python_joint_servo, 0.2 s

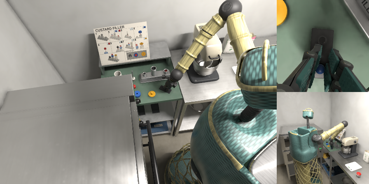R joints 119 25 31 127 60 38 99, 612 -113 36, 29 6 -96, 20 -98 0, 16. Torso joints 778. Base. Camera 18 475 1213, 49 -26 -83, -57 -82 -8
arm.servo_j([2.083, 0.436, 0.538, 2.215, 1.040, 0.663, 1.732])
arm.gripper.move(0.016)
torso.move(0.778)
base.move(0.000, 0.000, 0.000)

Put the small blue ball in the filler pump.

arm.servo_j([2.146, 0.429, 0.535, 2.225, 1.121, 0.643, 1.678])
arm.gripper.move(0.012)
